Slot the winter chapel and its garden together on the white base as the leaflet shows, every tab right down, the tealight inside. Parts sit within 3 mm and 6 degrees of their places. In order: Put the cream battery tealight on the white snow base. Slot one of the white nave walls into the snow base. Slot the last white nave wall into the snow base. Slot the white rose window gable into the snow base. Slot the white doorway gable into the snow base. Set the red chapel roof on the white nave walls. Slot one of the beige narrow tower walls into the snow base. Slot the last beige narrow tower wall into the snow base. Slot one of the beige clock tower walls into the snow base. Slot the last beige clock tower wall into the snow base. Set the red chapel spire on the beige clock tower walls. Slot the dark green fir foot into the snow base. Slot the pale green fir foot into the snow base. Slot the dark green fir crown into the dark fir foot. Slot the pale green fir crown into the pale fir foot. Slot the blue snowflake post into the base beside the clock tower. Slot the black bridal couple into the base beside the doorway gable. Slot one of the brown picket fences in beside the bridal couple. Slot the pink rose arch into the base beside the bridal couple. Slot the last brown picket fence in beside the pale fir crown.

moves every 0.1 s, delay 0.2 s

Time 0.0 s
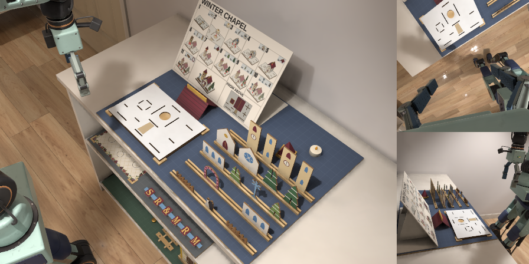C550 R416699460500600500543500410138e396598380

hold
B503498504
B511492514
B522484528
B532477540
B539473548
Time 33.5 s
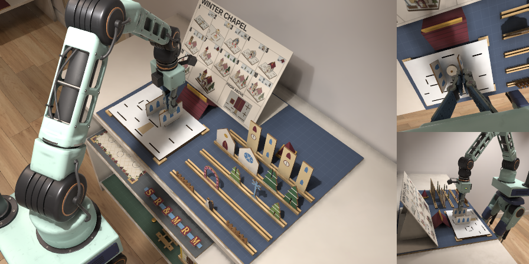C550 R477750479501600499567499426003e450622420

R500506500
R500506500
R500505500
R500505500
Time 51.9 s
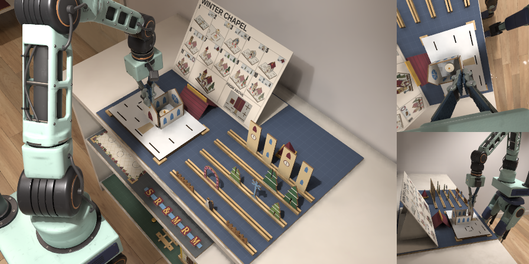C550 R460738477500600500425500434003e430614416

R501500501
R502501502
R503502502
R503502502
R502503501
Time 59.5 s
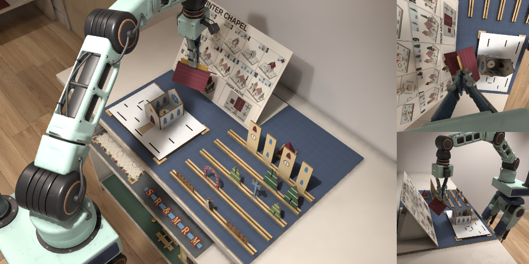C550 R495723509501600500461500408003e453640433

R487489491500481500500
R486492488499481501500
R486496486499481501500
R485500484500481500500
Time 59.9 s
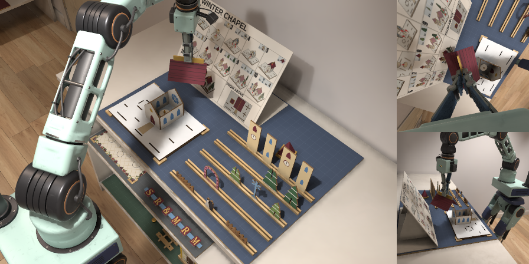C550 R490717505500600500489500401003e450632429

R484503482500482500500
R483505481499481500500
R484509482499481500500
R484511482500482500500
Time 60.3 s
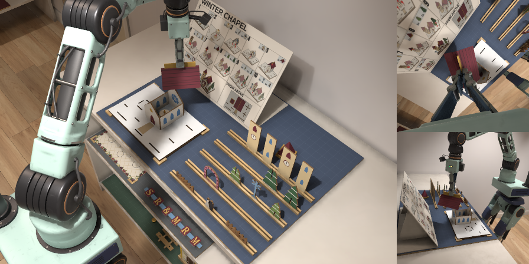C550 R483718497500600500518500402003e446623422

R484513483500481501500
R484515484499481501500
R486517488499482500500
R487518491500482500500
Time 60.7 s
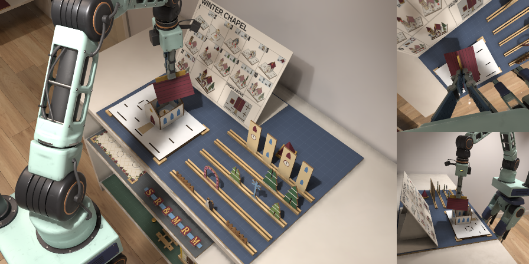C550 R476724490500600499545499411003e445618417

R489516493500484500500
R492512495500488500500
R496508498500494500500
R499505499
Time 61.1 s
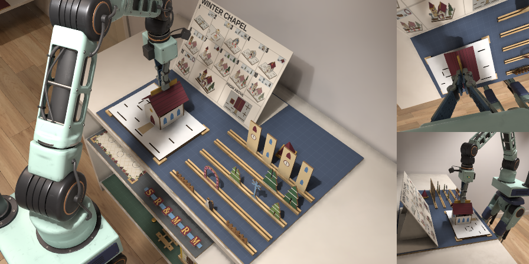C550 R471731487501600499565499424003e444617416

hold
hold
hold
R500501500
R499503500
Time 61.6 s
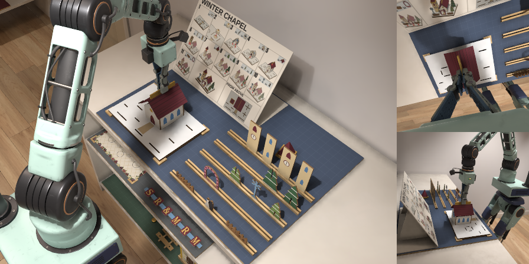C550 R471733486501600500566499425003e445618416

R499504500500499500500
R500504501
R500504500
R500504500
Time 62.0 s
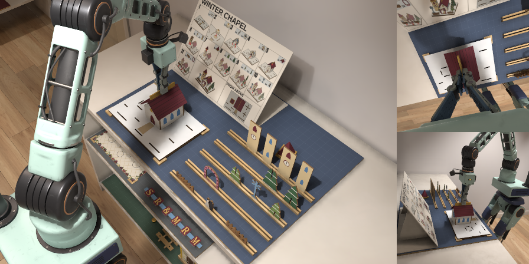C550 R471734486501600499567499426003e445618417

R500504500
R500505500
R500505500
R500504500
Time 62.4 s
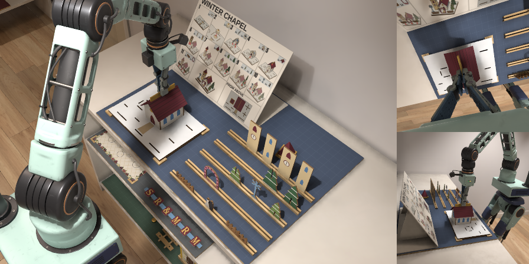C550 R471736487501600500567499426003e445619418

R500505500
R500500500
hold
hold
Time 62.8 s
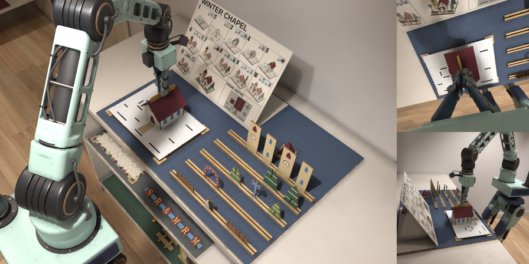C550 R471736487501600500567499426003e445619418

hold
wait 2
R500500500500500500510
R500500500500500500509
hold
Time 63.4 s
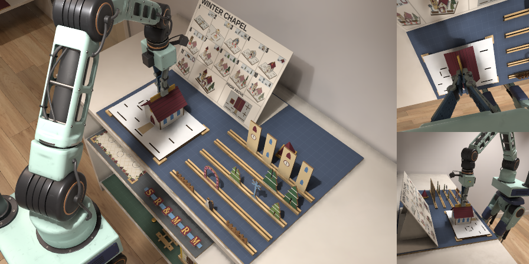C550 R471736487501600500567499426003e445619418

hold
R499497500
R499490500
R500484500500501500507
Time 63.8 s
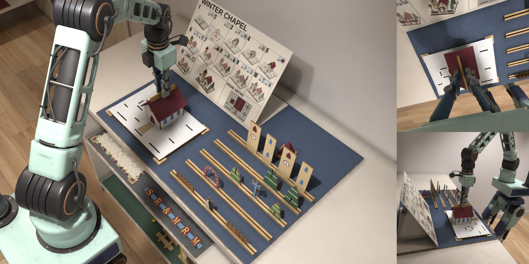C550 R471736487501600500567499426015e445619418

R503483499500505500500
R508486496500510500500
R515489493500514500500
R521490490500517500500
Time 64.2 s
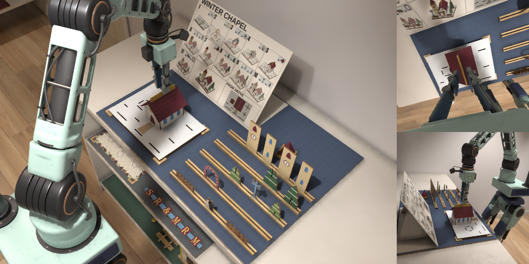C550 R472729486501600500561499421022e444616415

R526492486500518500500
R531494484500519500500
R535495482500519500500
R539496480500519500500
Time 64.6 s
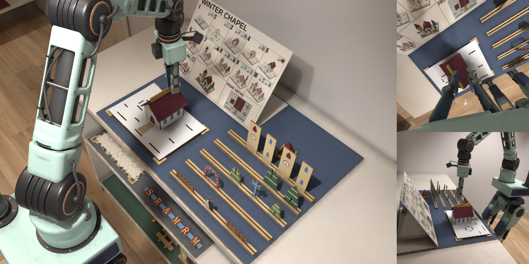C550 R483726480500600500537500407022e446615412

R541497478500519500500
R544498476500519500500
R545499475500519500500
R546501474499519500500
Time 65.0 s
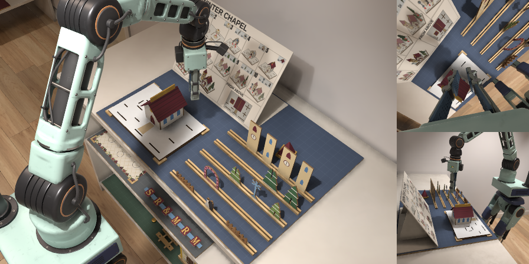C550 R501724471500600500509500400022e452615410

R546502475499519500500
R545502475500518500500
R545503475500518499500
R544504475500519499500
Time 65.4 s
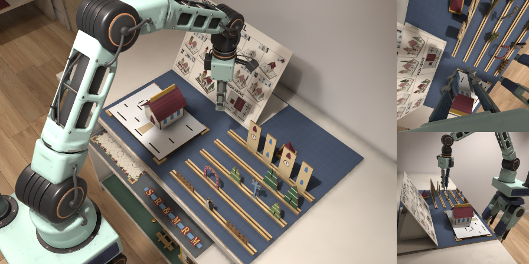C550 R521725459499600499480499402022e460618409

R541505476500519500500
R538505477500519499500
R535506479500519499500
R530508482500519499500
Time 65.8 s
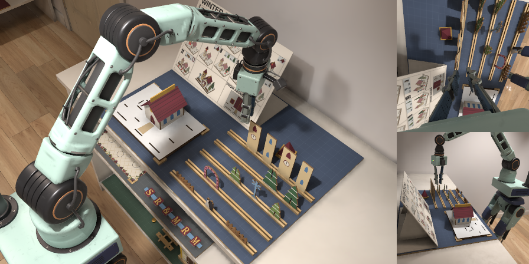C550 R540726449499600499453499412022e470624408

R527508483500518499500
R521508487500515500500
R515507489500513500500
R509506493500509499500
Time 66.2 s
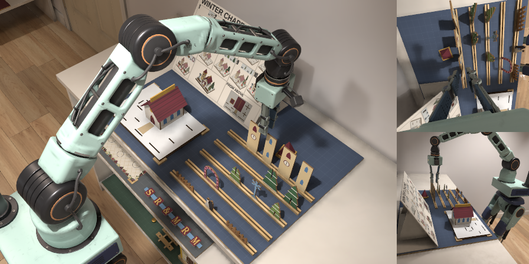C550 R551730441499600499431499428022e477630408

R504502497500504499500
hold
hold
R500506500
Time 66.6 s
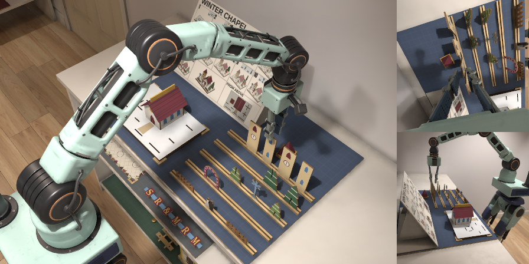C550 R554731440500600500425499434022e478631408

R500512499
R499515499
R499514500
R499511500
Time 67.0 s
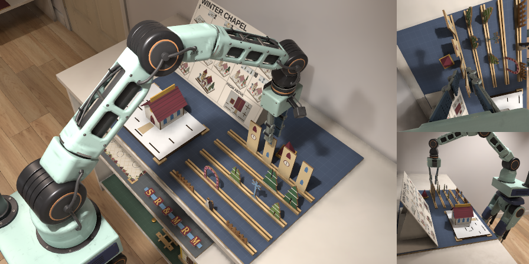C550 R554735439500600499425499434022e479632409

R500507501
R500503500
R500501500
hold
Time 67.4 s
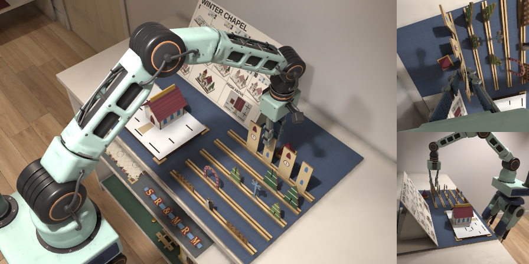C550 R553739439500600499425499434022e479634410

R500500500501500500478
hold
hold
hold
hold
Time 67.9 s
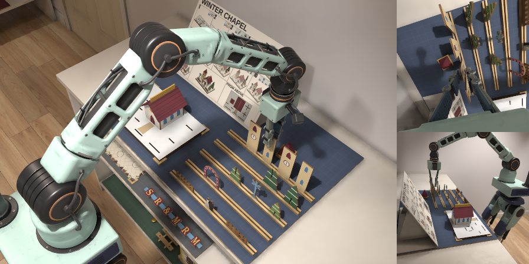C550 R553739439500600500425500434011e480633409

hold
R500498500
R501490501
R501480500
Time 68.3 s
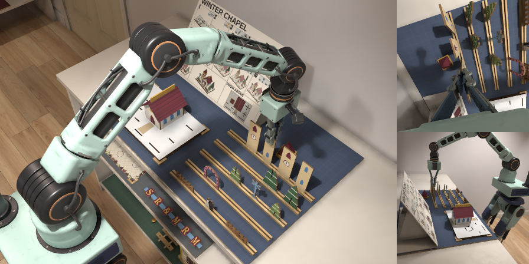C550 R553739439500600500425500434003e479633409

R497473498500497500500
R491470495500495500500
R483469497499493500500
R475468501499490500500
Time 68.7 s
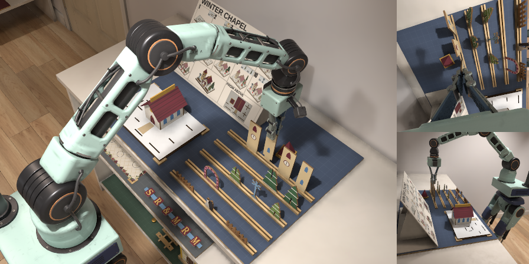C550 R553730439500600501427500431003e476628407

R467469508499488500500
R463471513499487501500
R460473519499485501500
R459475523500484501500
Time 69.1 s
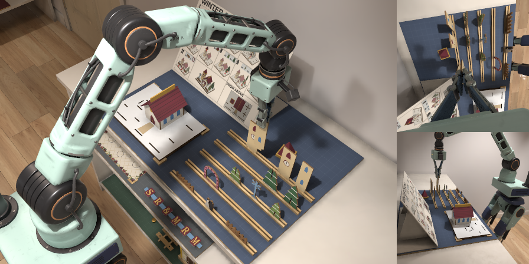C550 R541716440501600500439501421003e465617403

R458477526500484501500
R458479528500483501500
R459482529499482500500
R458483530500482500500
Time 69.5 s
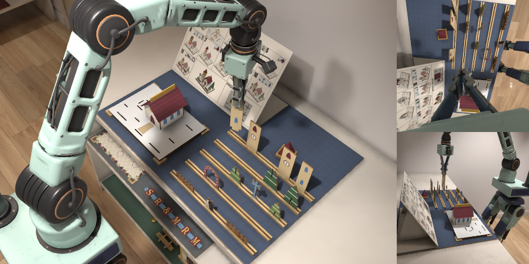C550 R522705451500600500460500409003e454610400

R458485532500482501500
R458487532500481501500
R459490533500482501500
R457492533500482500500
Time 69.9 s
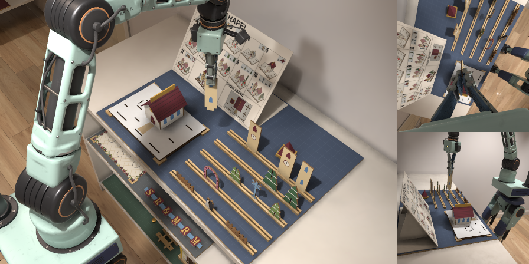C550 R504698464501600499487500401003e447608401

R457496533500482500500
R456500534500481501500
R458506533500482501500
R458512531501483500500
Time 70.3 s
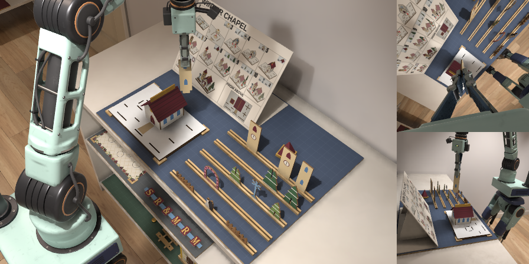C550 R485695479501600499515499401003e442609405

R460519528501484500500
R462526526501485501500
R467532524500486501500
R470537520500487500500
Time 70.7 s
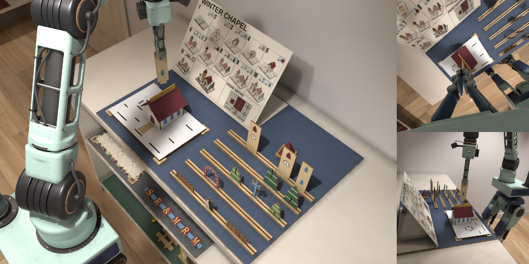C550 R467702492501600499540499408003e439613413

R474539515501488500500
R478539512501489500500
R482536510501490500500
R486532507501492500500
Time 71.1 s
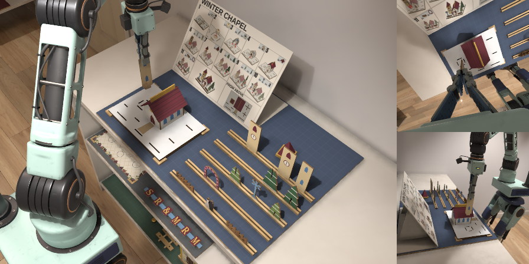C550 R455718500501600499557499418003e437620421

R490524504500494501500
R495516502500496501500
R498509502501498500500
R499505500
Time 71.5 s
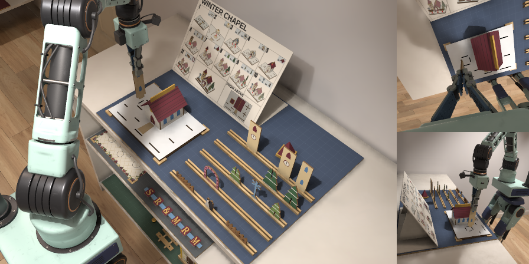C550 R449731503500600499566499425003e437624425

hold
hold
hold
R500500500
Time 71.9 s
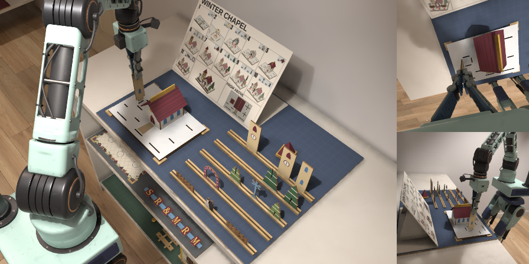C550 R449733503500600500566500425003e436624426

R500502500499500500500
R499504500
R499505501
R500505501
R500505500
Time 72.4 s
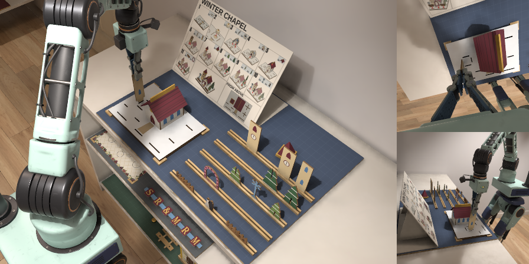C550 R449734503500600499566499425003e436625426

R500506500
R500506500
R500506499
R500505499
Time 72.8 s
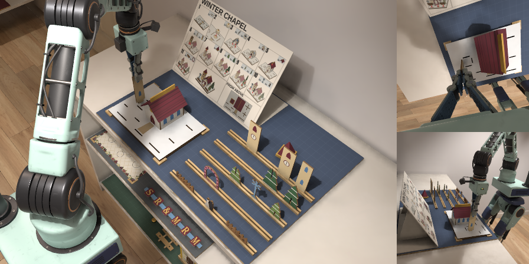C550 R449737503500600499566499425003e437626427

R500505500
R500505500
R500500500
hold
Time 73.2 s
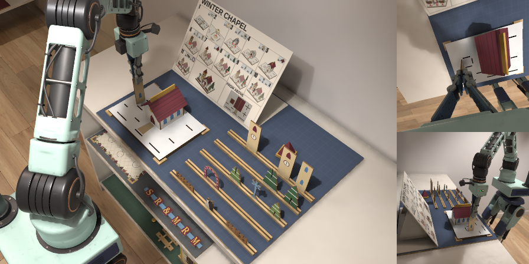C550 R449738503500600499566499425003e437626428

hold
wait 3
R500500500500500500510
R500500500500500500509
hold
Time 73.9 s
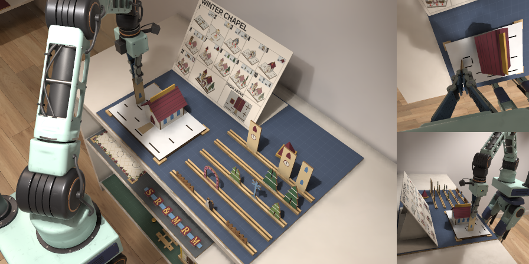C550 R449738503500600499566499425007e437626428

hold
hold
R500493500
R499484500
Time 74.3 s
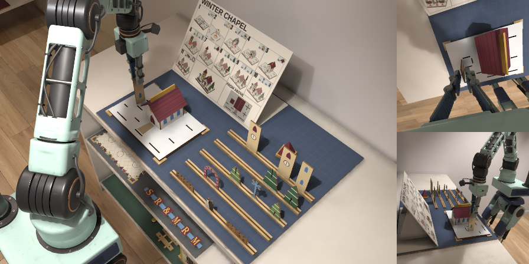C550 R449738503500600499566499425015e437626428

R500479500
R503479498500502500507
R511481493500505500500
R518484487500508500500
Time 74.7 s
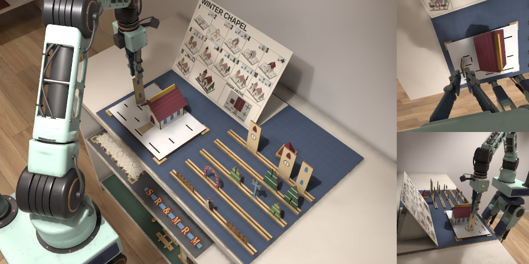C550 R449730503501600500566499424018e436623425

R527487481500510500500
R533490476499511500500
R537492473499512501500
R541492471500513500500
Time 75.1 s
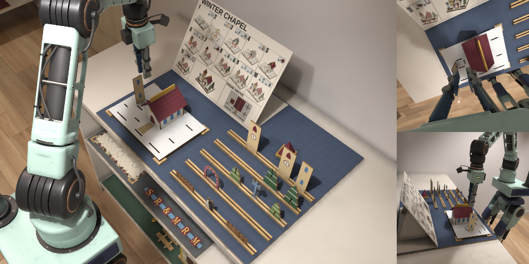C550 R460724495500600500554499416022e439618419

R543494469500514500500
R543495468499515500500
R544497469499516500500
R544498469499516500500
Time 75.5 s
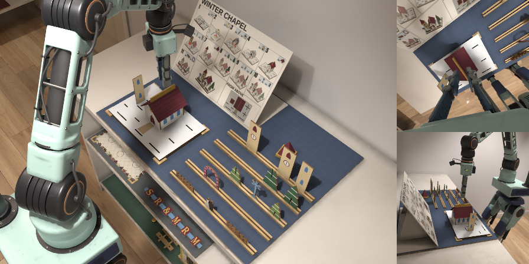C550 R478721482500600500535500406022e444613411

R544498468500517499500
R545499468500518499500
R544500469500517500500
R545501469499517500500
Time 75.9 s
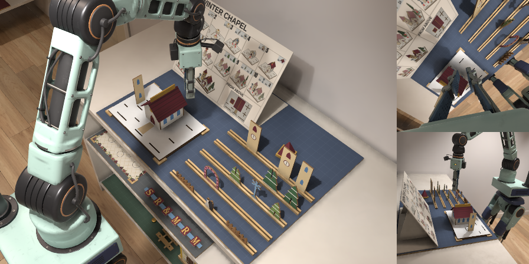C550 R497721468500600500510500400022e450612406

R545502469499518500500
R545502469500518499500
R545503469500517499500
R545503469500517500500
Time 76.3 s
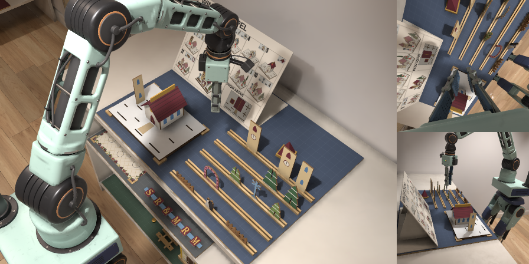C550 R517721454500600500483499401022e457613404

R545504470500517500500
R546504470500516499500
R545505470500515499500
R546506470500515499500
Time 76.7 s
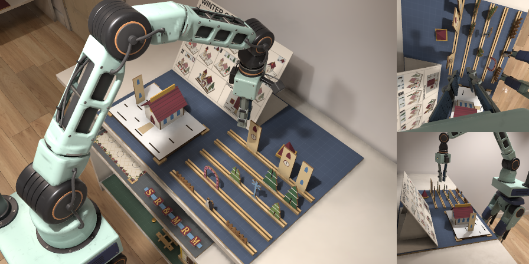C550 R537723441499600500459499409022e467618403

R545507470500514500500
R543507471500513500500
R541507473500512499500
R538508475500511499500
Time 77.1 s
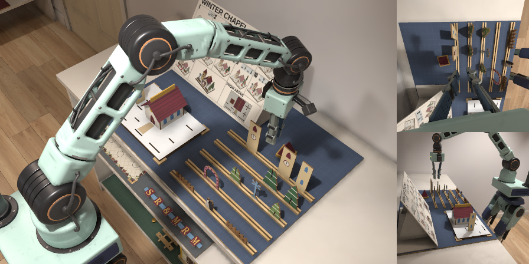C550 R557725427499600500440499420022e479627401

R534509476500510499500
R529509479500508499500
R522508485500506499500
R514507490500505499500
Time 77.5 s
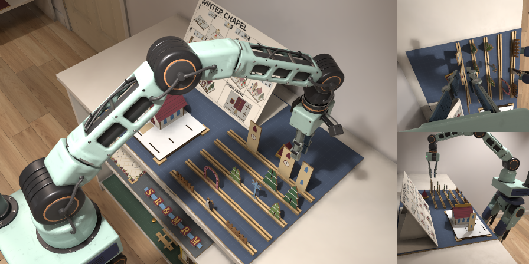C550 R572729417499600500429499430022e490636398

R508505494
hold
hold
hold
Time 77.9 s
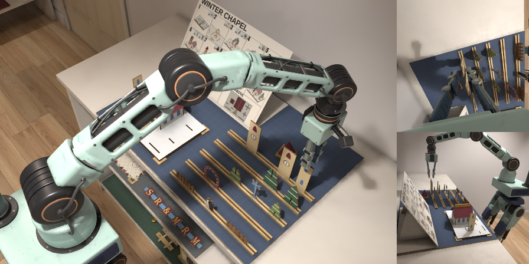C550 R576731414500600500426499433022e493640397

hold
R499506500500501500500
R499511500
R499515500
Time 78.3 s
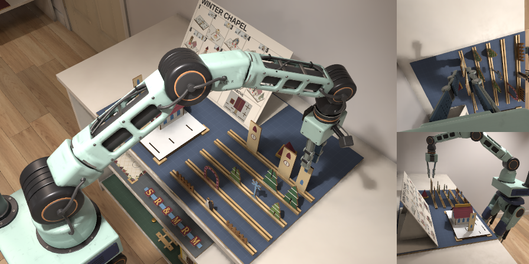C550 R576732414500600500425500434022e493640397

R500515500
R499512500
R500507500
hold
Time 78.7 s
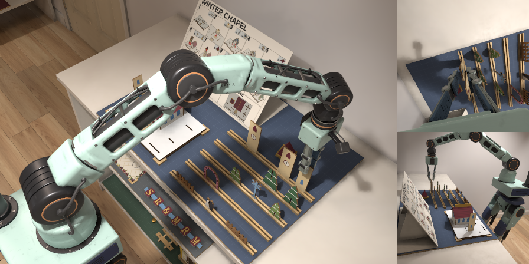C550 R576738414500600499425499434022e494642397

hold
R500500500500500500478
hold
hold
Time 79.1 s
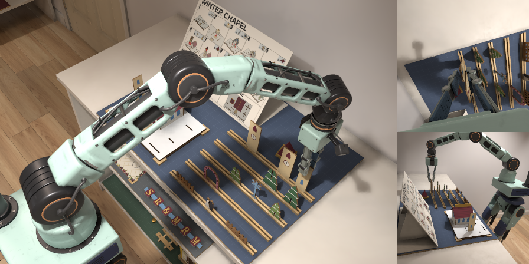C550 R576739414500600500425500434019e494642398

hold
hold
hold
R500498500
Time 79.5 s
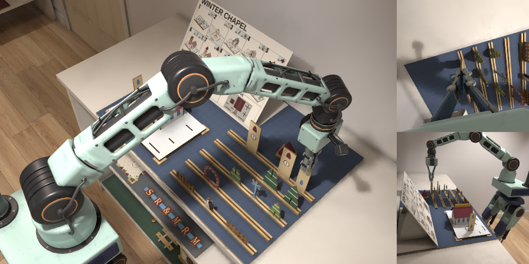C550 R576739414500600500425500434003e494642398

R501489500
R501480500
R497474497500498500500
R492471495500496500500
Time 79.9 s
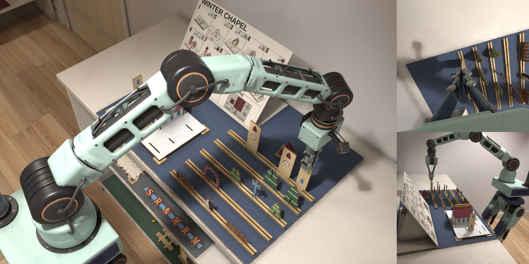C550 R576734414500600500425500434003e493641397

R485468497500494501500
R478468501500492501500
R472470509500490500500
R468471517500489500500
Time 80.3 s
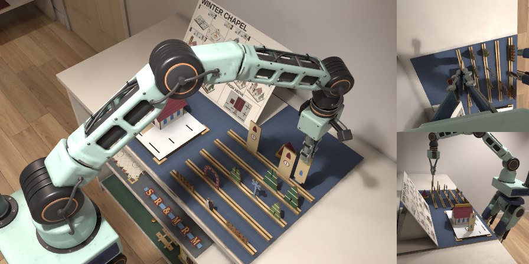C550 R570721413500600500431500427003e486630395

R464473523499488501500
R461475527499487501500
R460478529499486501500
R460480531500485501500
